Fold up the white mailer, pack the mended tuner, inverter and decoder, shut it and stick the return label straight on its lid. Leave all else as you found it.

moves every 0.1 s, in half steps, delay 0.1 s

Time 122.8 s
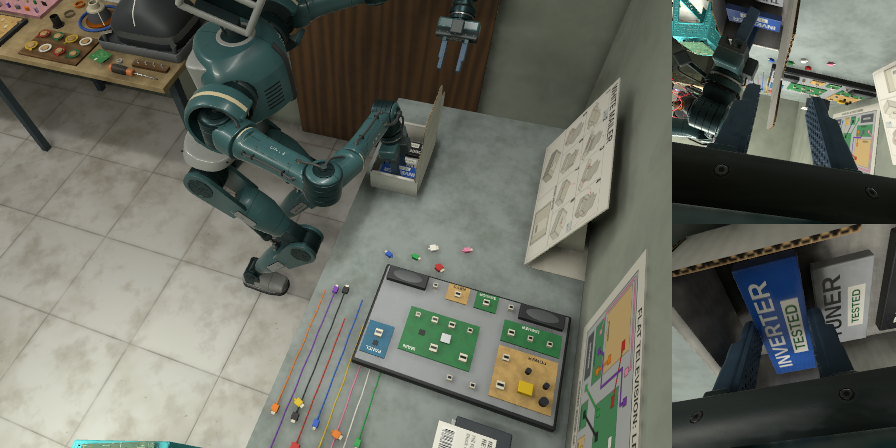C555 R532787495519598493535500594039e482723436 L565733540472564428593500464040e520716620

R498516499e498506499
R498508499e500500500
R500502500500500500510
R500500500500500500505
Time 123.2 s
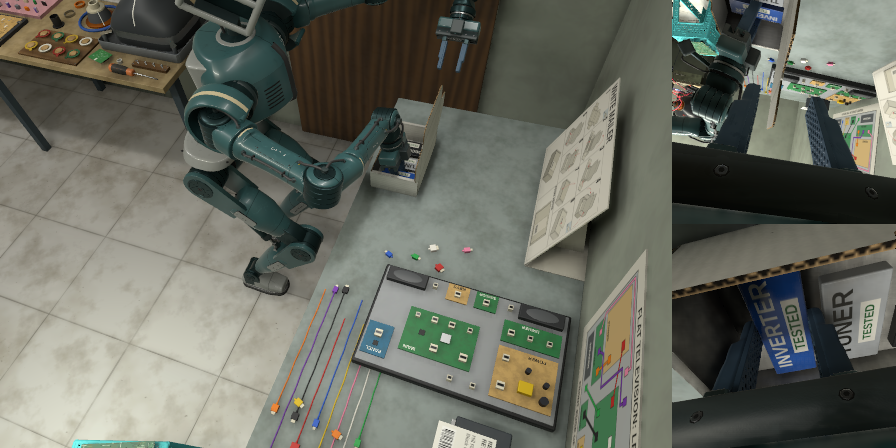C555 R531790495520598493535500594042e481723436 L565734540472564428593500464040e520716620

hold
hold
hold
hold
R496476502
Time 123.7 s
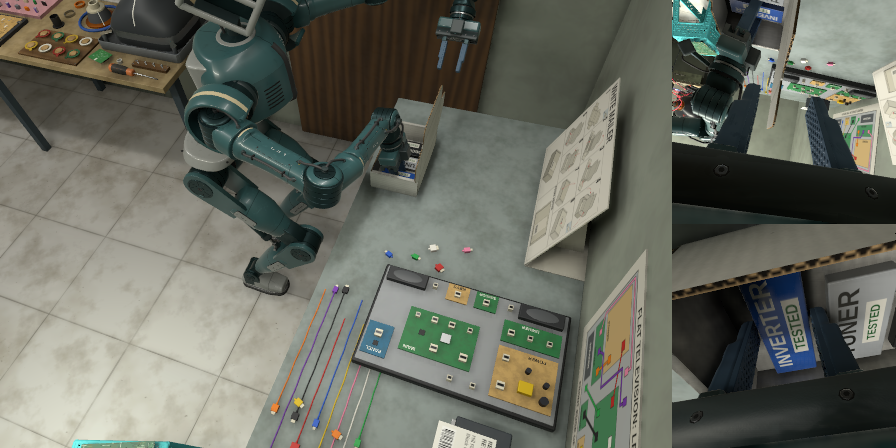C555 R531790495520598493535500594044e481723436 L565733540472564428593500464040e520716620

R490452503
R489440504
R488444503
R489442504
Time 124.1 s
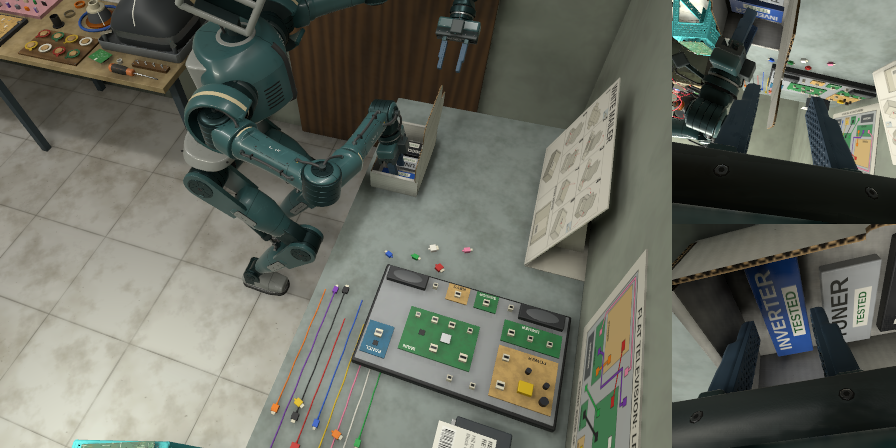C555 R529780496520598493535500594044e481718435 L565733540472564428593500464040e520716620

R490444503
R490444500
R488444493500500500460
R485448484501494498460
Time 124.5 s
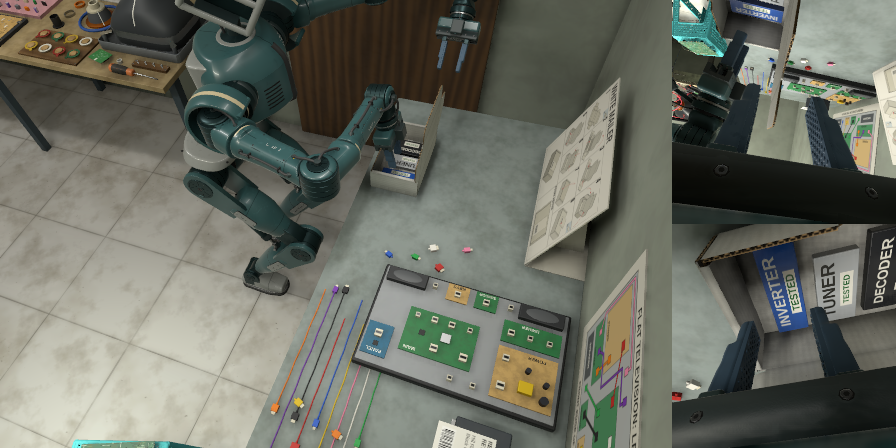C555 R527766495520598493535500594039e480713433 L565733540472564428593500464040e520716620

R485452476502486494461
R485460464504476491500e453482449
R485466456507468488500
R483474452506466485500
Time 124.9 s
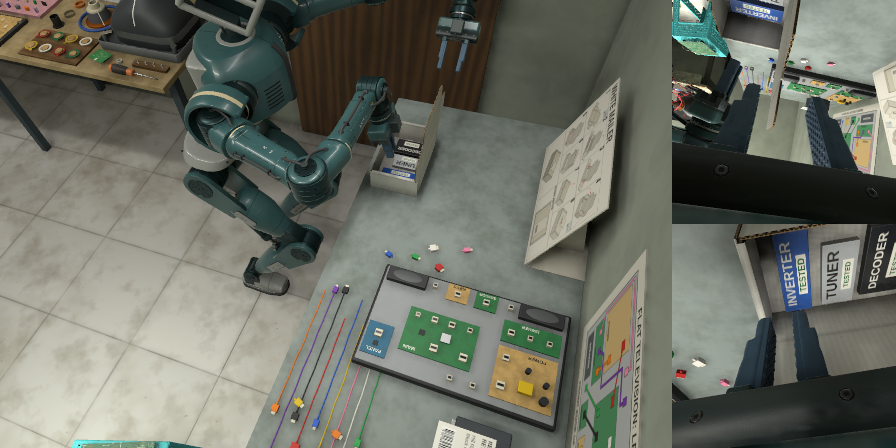C555 R524758490526597498523496597007e470709424 L565733540472564428593500464040e520716620

R485476451506466485500
R486476449506466485500
R486478449508464486500
R486478449508464486500
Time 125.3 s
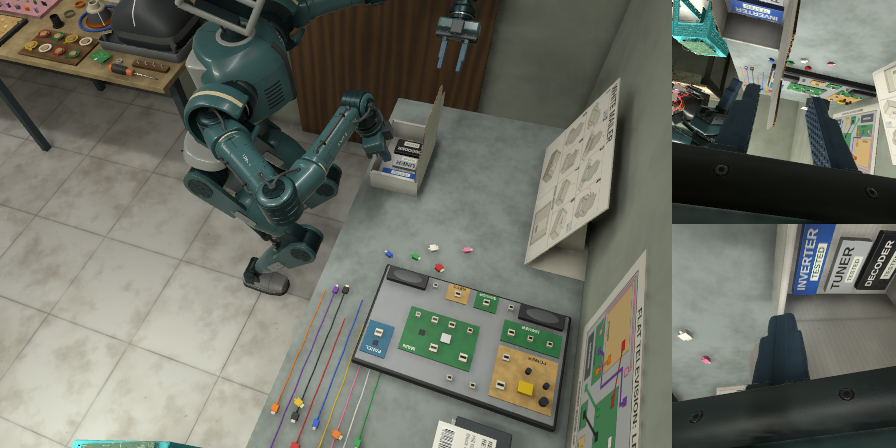C555 R521753479536593511497490599000e454711412 L565733540472564428593500464040e520716620

R486476449506466485500
R490476450506466485500
R497478450508466486500
R513480452508464486500
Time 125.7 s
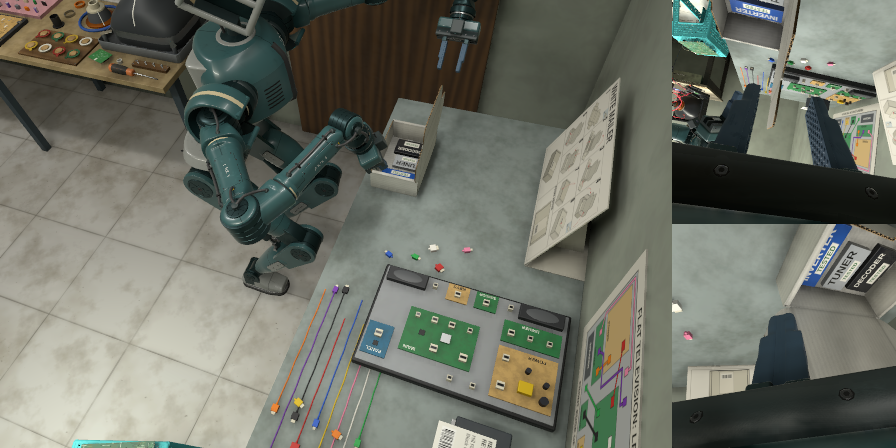C555 R518748468541588526470487594000e437714406 L565733540472564428593500464040e519716620

R531482458506464485500 L498506493
R546486469508464483500 L488530466
R553492480508466483500 L477558435
R556496485506466485500e532508507 L469574419
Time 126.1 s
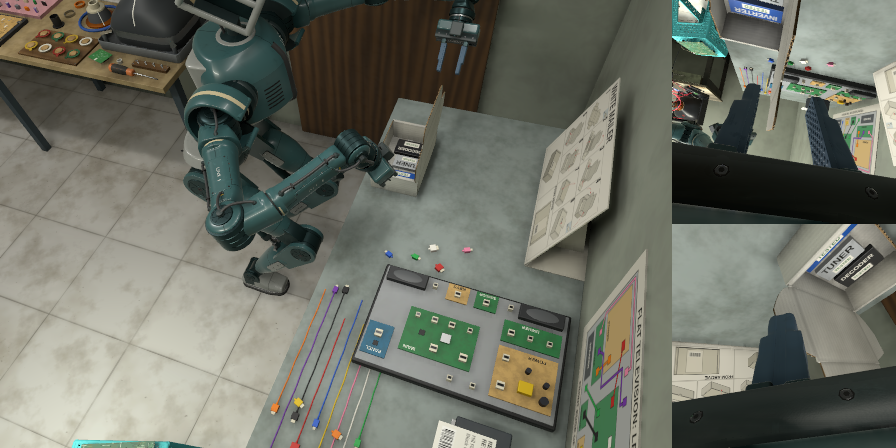C555 R525744460542581541445486582000e436716406 L563738535472564428593500464040e520719618

R556498489506466485500e542506511 L470572420
R556502495506464482500 L475564431500498500500e506524475
R555510504506466482500 L479548444500498500496e504518478
R547518518506466485500 L487528468e502512487
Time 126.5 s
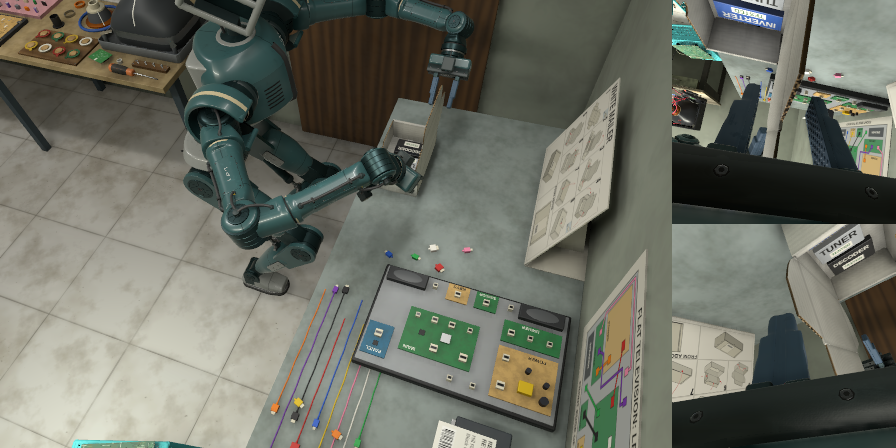C555 R537744458539574556425490565000e446719409 L557752519473564428593500464039e521725613

R536526529506466485500 L496510489500500500496e501504496
R522532537506466485500
R515532536506468485500 L500498500500500500496
R510528533504476488500 L500500500
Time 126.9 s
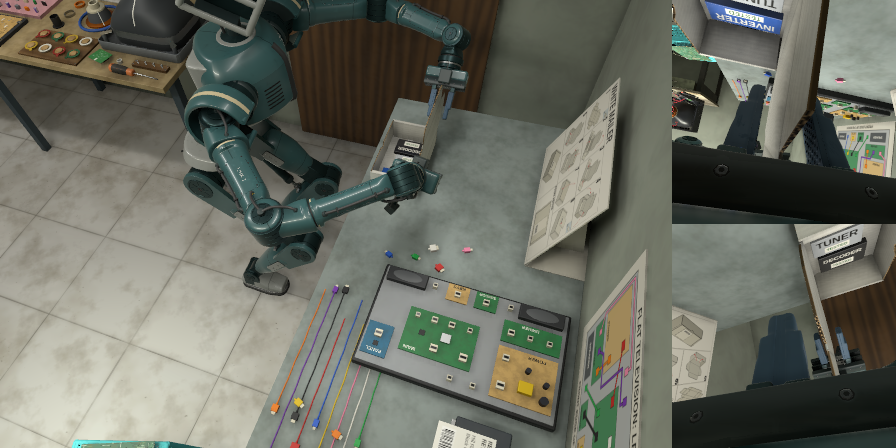C555 R544750464530567568410497544000e455725413 L556754517473564428593500464028e521726612

R508522526502488494500 L500500500500500500496
R505512516501496498500
L500500500500500500496
hold
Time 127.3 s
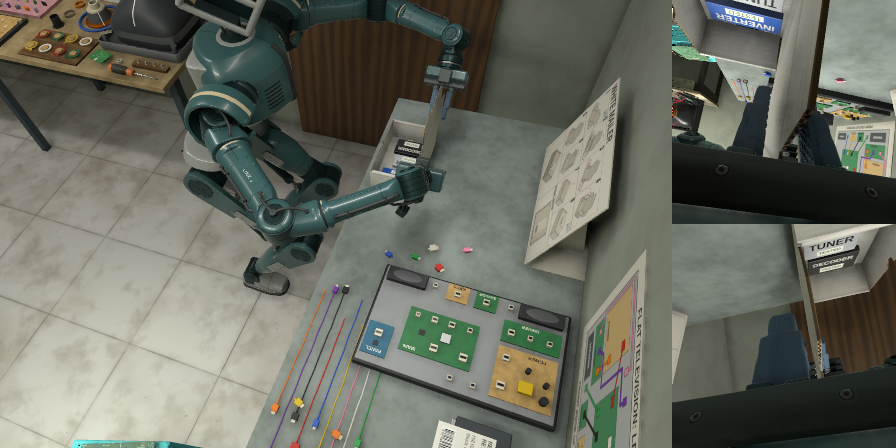C555 R545754469527564572407500535000e457727415 L556754516473564428593500464020e521726612

L500500500500500500496
hold
L500500500500500500496
hold
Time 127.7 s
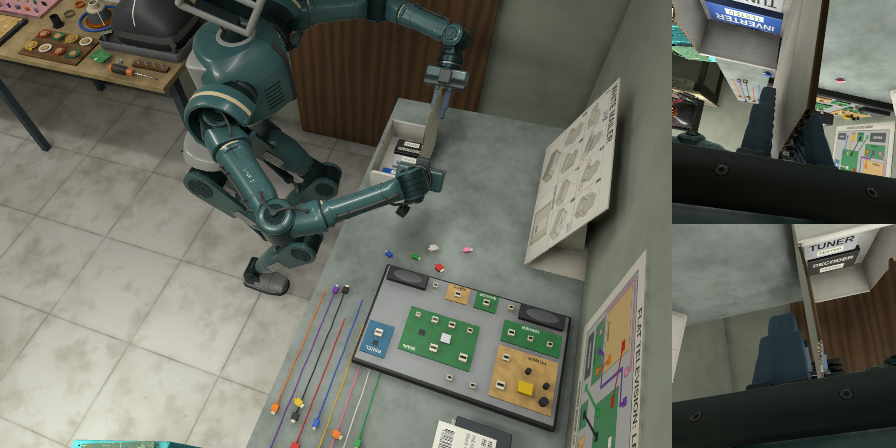C555 R545754469527564571407500536000e457727415 L556754516473564429593500464012e522726612

L500500500500500500497
hold
L500500500500500500497
hold
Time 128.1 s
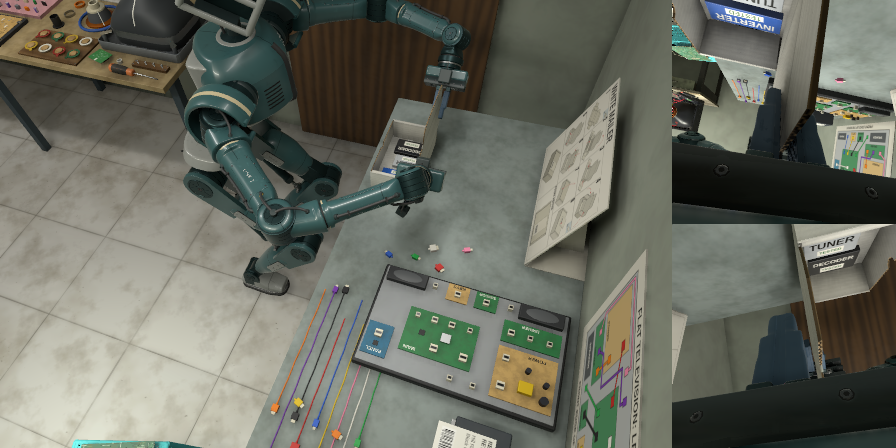C555 R545754469527564571407500536000e457727415 L556754516473564429593500464004e522726612

hold
R492500504
R485500506500498500515 L500500500500500500497
R480500507
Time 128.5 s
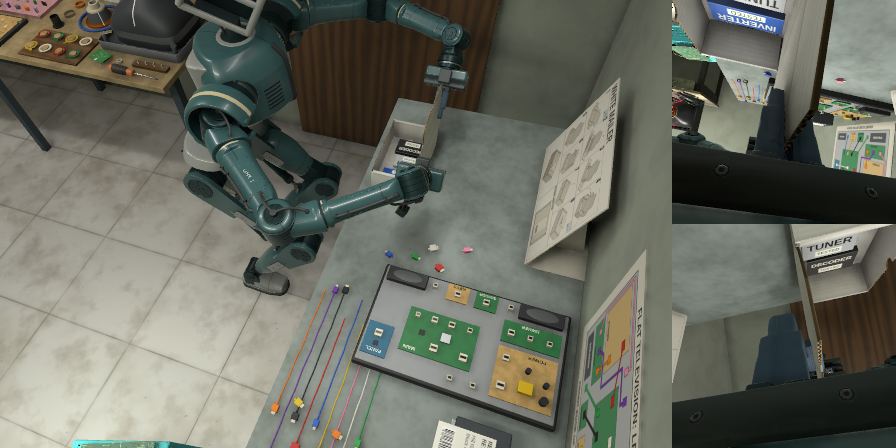C555 R544754469527564571407500536000e456727414 L556754516472564429593500464003e522726612

R478500509500500500527
R481500516 L502500501500500500505
R483500522500500500523
R490500533
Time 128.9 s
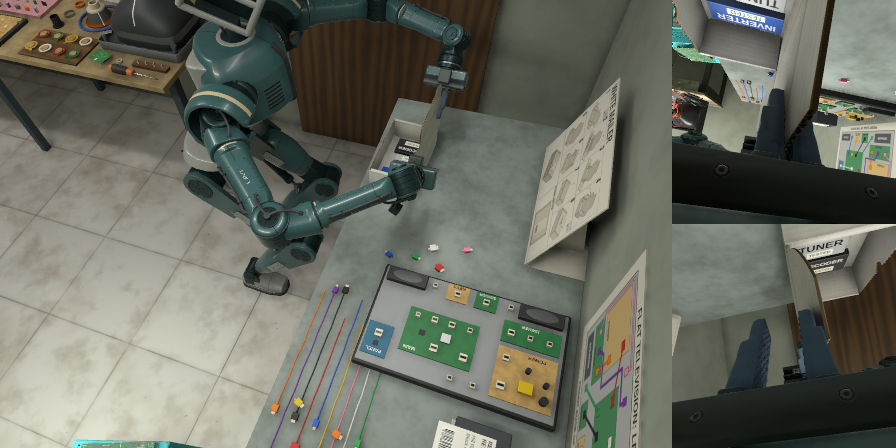C555 R541754472528565571407500536034e453727413 L556754517470564430592501462003e522726611

R496500539500498500509e509496504
R505498544e518494509
R508498546502498501492e522496511
R512500544
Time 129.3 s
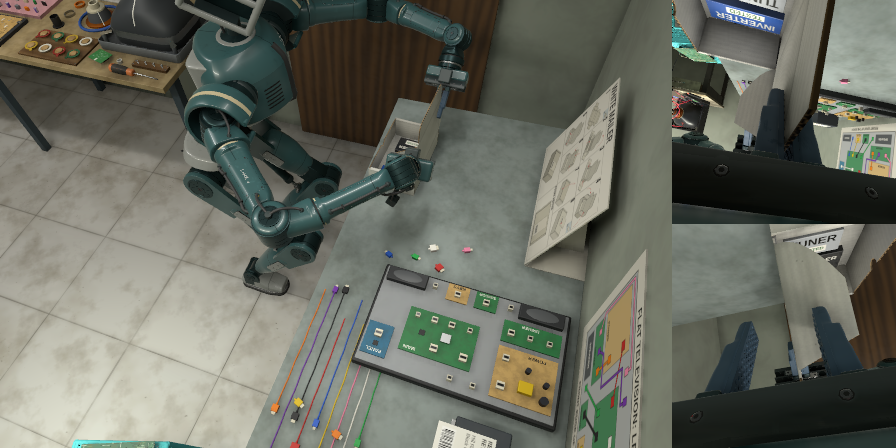C555 R540754479527565571406500535047e456727414 L556754517471564429593501462003e522726612

R517500540500500500482
R520500530
R520500523501500498483
R521500516
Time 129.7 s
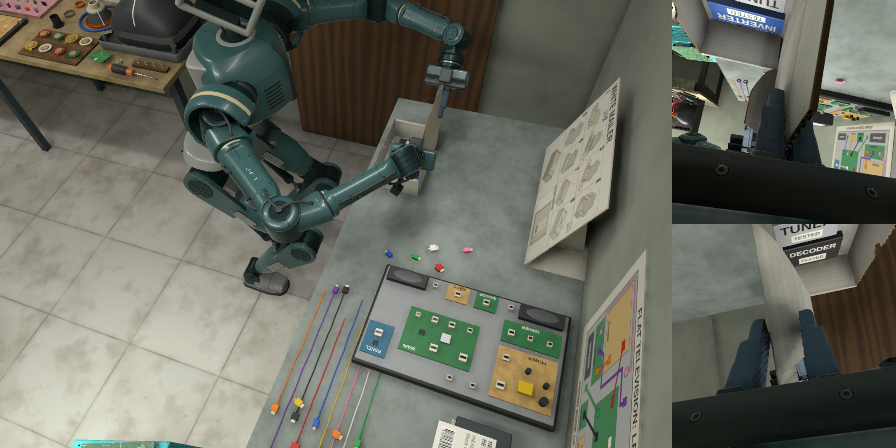C555 R544754486527565571406500535022e461727417 L557754517472564429593500464003e522726612

R520500510500502500483
L497500498
R502500504
R500500503
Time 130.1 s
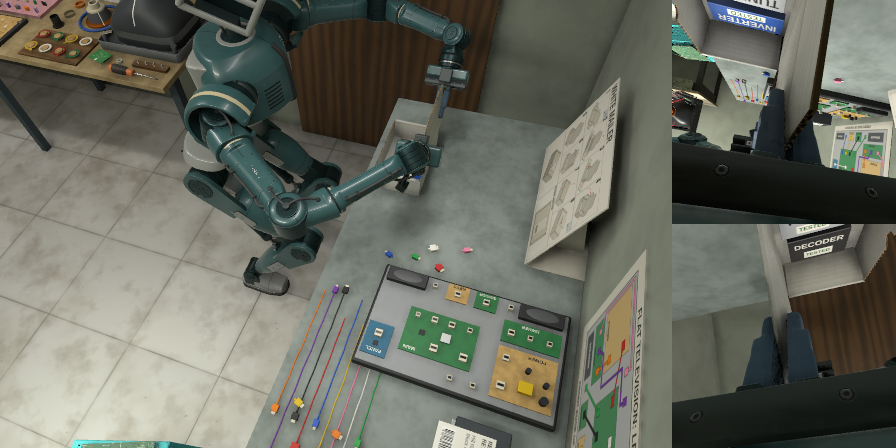C555 R546754488526565572406500535007e463727419 L557754517473564428594500465003e521726612

L495500496500502500510
hold
L498500499500500500500
hold
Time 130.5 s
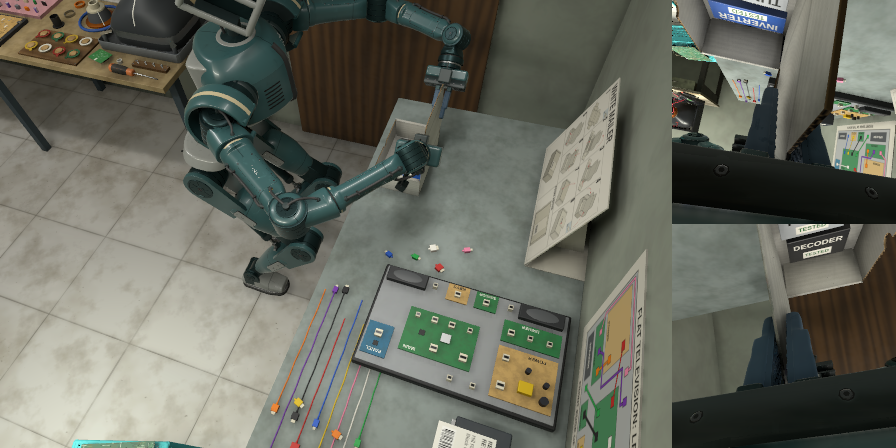C555 R546754488527565571406500535006e463727419 L556754516473564428593500464013e521726612

L502496507
L511476528
L522452554
L531438568
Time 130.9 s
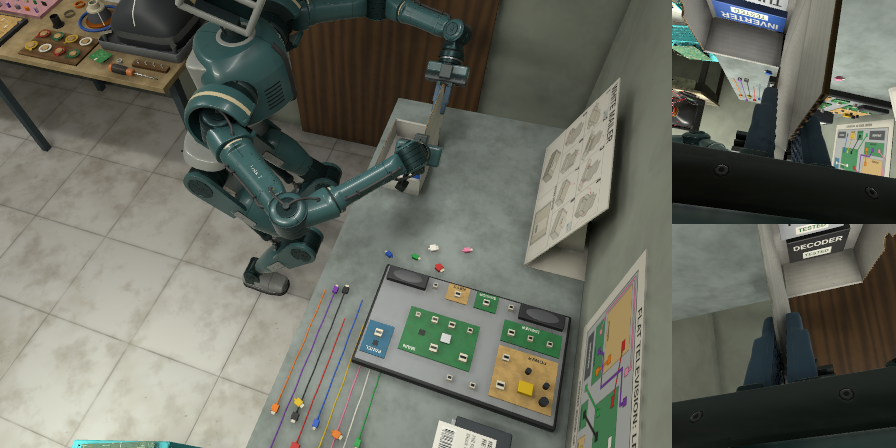C555 R546754488527565571406500535006e463727418 L559749522473564428593500464013e521724615

L532440567500500500497
L540462550500500500497e503472500
L544492528500500500497
L532524511
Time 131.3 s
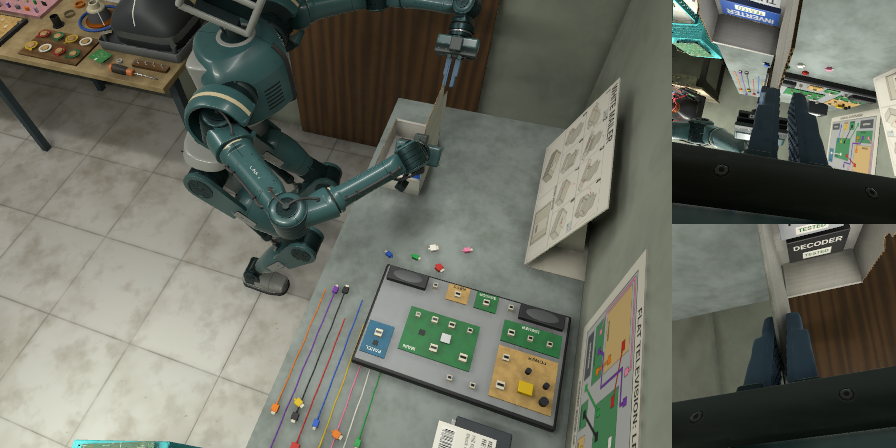C555 R546754488527565571406500535006e463728418 L567741533473564428594500465004e521719615

L516544502500500500497
L501560498
L492564494
L487542498
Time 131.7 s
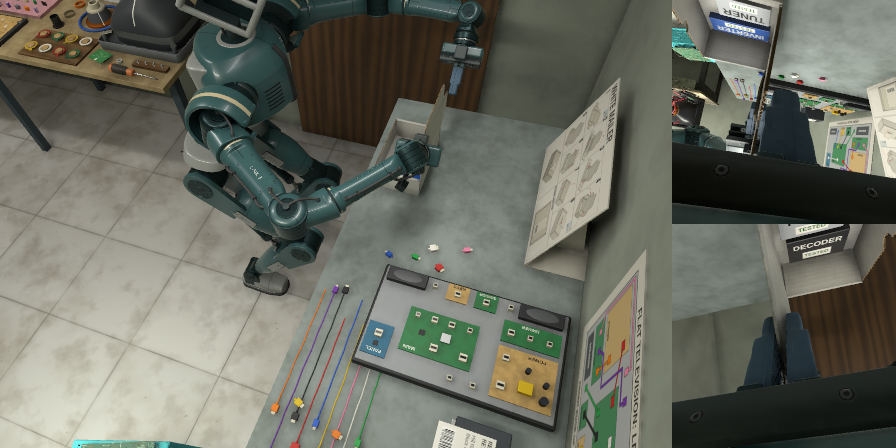C555 R546754488527565571406500535006e463727418 L568753533473564428593500464000e521725615

L486514502500500500515
L482500507
L478498506500500500529
L474498501
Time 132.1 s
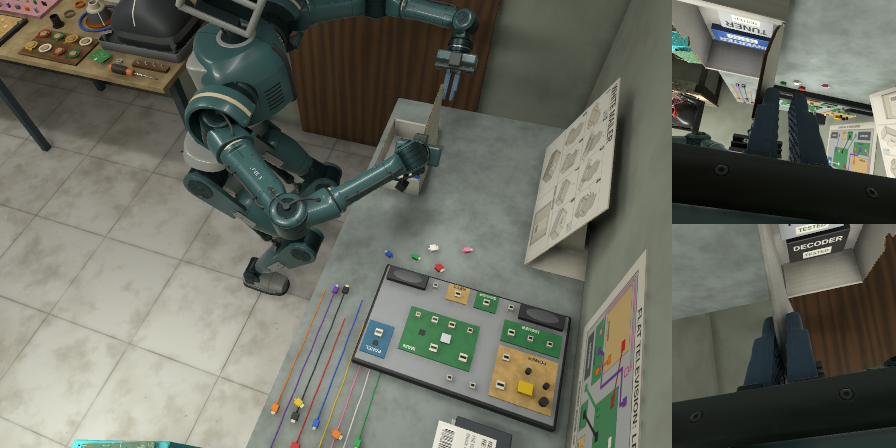C555 R546754489525565572406500533006e464728419 L565754534473564428594500465019e519726619

L472498494502500501525
L472500484e496494509
L474500475500502500510
L475498466
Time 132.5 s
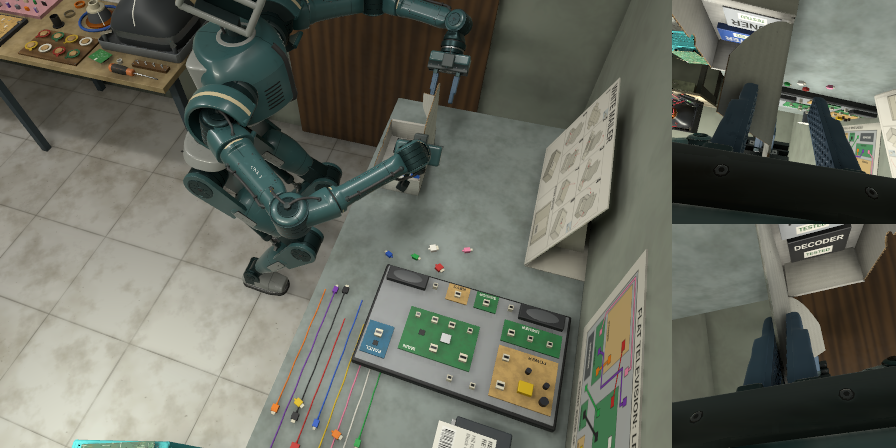C555 R546754489525565572406500533006e464727419 L560754531474565428594499465046e518725621

R505500496501506498500 L476500462499502502496
L481500458
L488500459
L495500464500500500496
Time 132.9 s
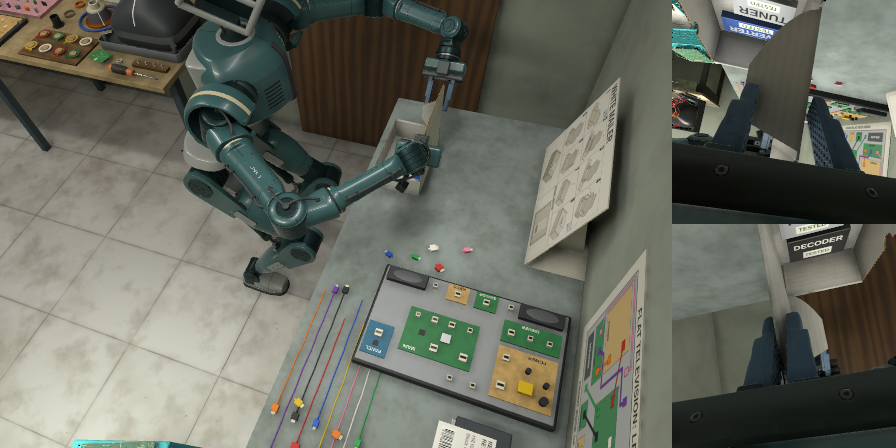C555 R546754488527564572406500535006e463727418 L556754523473564428593500464042e520726618

L500500470
L505500476500498500496
L509500482
L504500491500500500496
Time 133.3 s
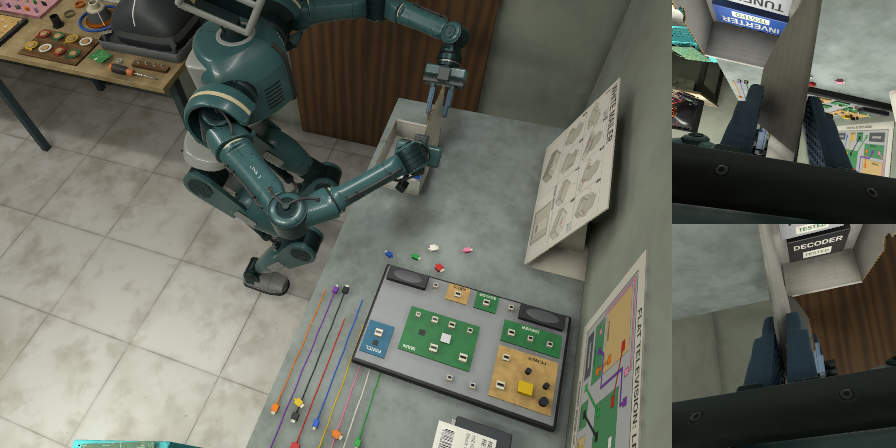C555 R546754488527564572406500535006e463727418 L557754518473564428594500465035e521726613

hold
L497500500500500500496
hold
L500500500500500500496
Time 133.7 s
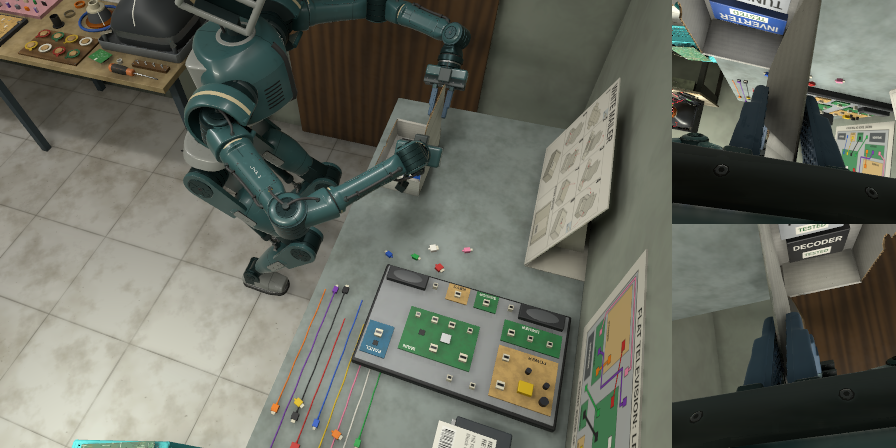C555 R546754488527564572406500535006e463727418 L556754517473564429593500465027e521726613

hold
R499500502 L502500501500500500496
hold
L500500500500498500496
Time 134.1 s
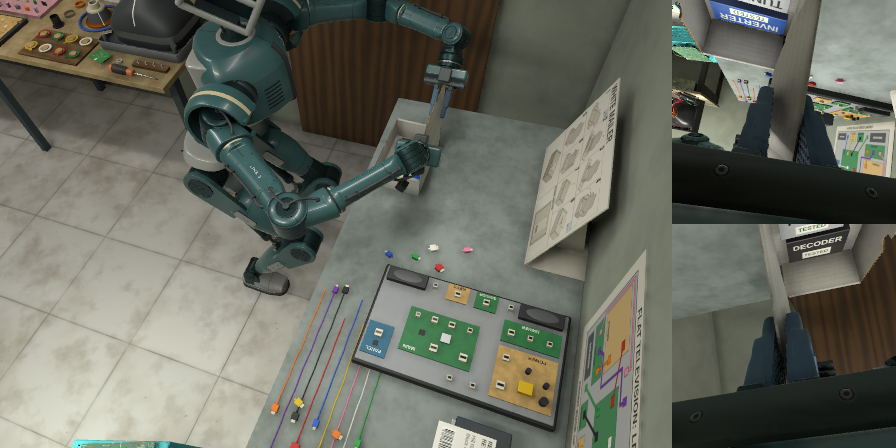C555 R546754488527564572406500535006e463727418 L556754518472564429593500464019e521726613

hold
L500500500500500500496
hold
L500500500500500500497
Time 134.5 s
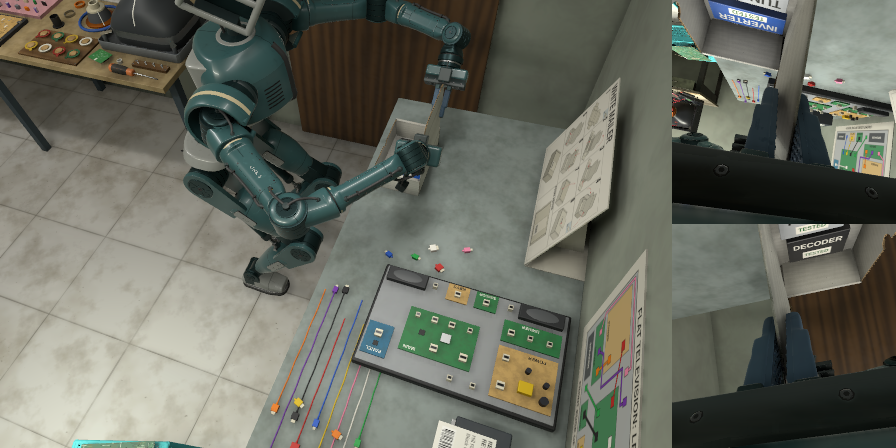C555 R546754488526564572406500534006e463727419 L556754518473564429593500464012e521726613

R501500498500502500514
R499500502500504500500 L498500499498500499497
R494500501500506500526
R485500494
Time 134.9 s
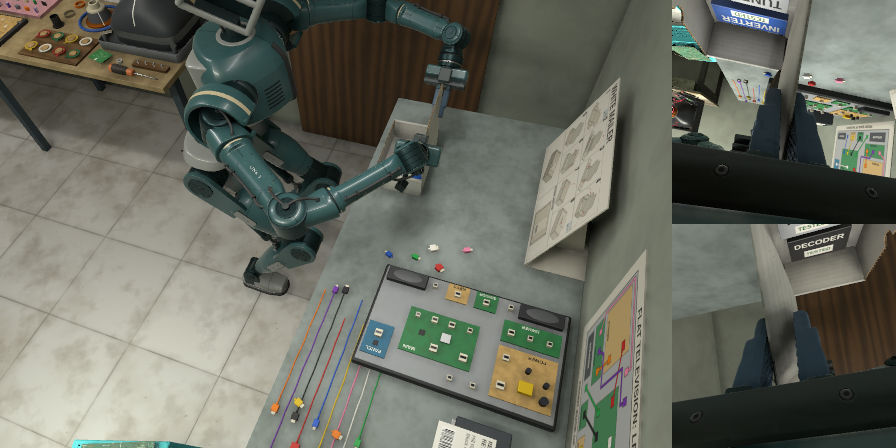C555 R546754488528564571407500536027e462727418 L556754518473564428593500464007e521726613

R477500480500502500523
R478500459
R485494444
R495470446496500502500
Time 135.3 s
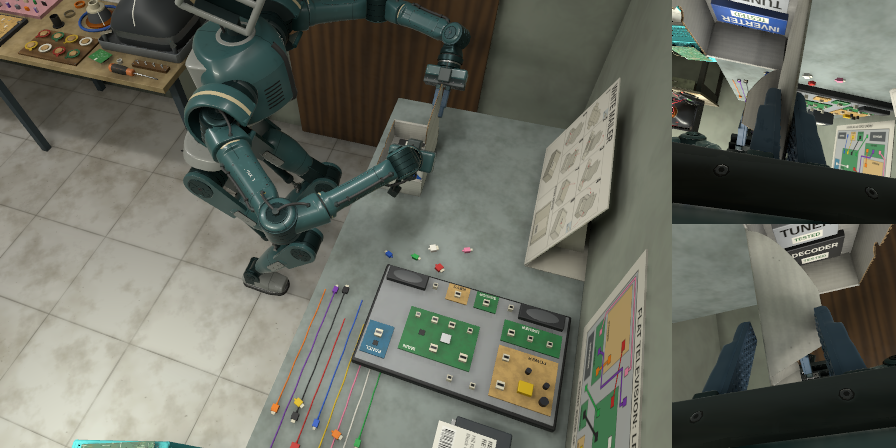C555 R541754481528564571407500537050e456727414 L556754517473564428593500464007e521726613

R507442458489500502500
R518426469478502503500e526440509
R527430478466504505500
R545438494461504506500
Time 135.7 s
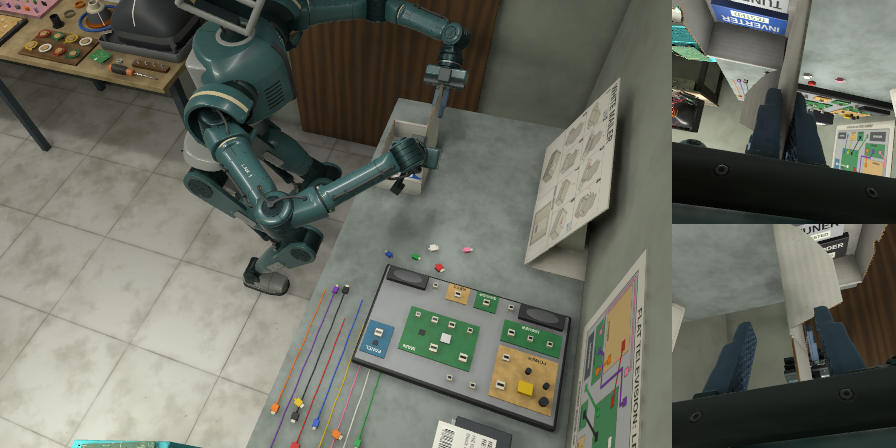C555 R545740473528575560408504538050e461716416 L556754517473564428593500464007e521726613

R556450512462504507500
R557466538462504507500
R552482557461504506500
R545496569462504504500
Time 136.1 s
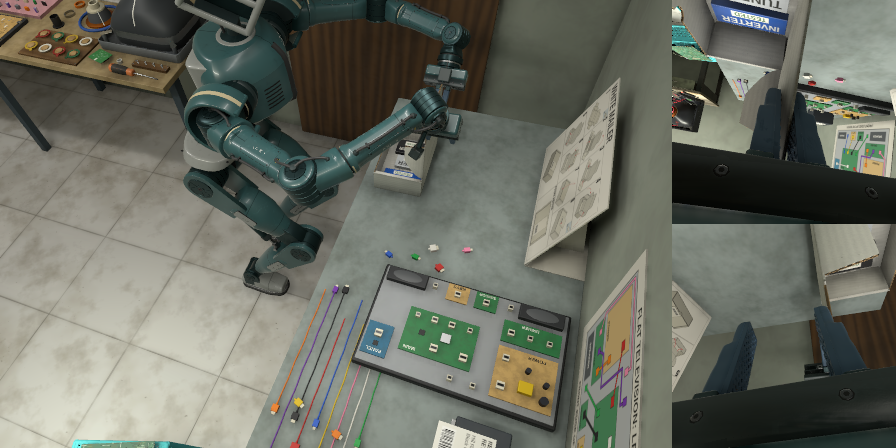C555 R556732480525590536408509539050e477704431 L556754517473564428593500464007e521727613

R539502574462504504500
R535504576462504504500e554456611
R535502576462504504500 Le500490503
R535502576462504504500
